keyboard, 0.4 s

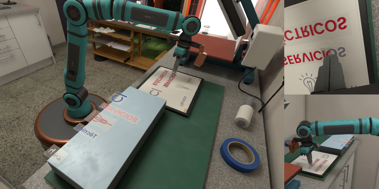R 203 404 739, -16 98 -11, 48 17 86, 0. Camera 474, 3 63 78, 100 -5 0

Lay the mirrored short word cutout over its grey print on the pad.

> f9 w1
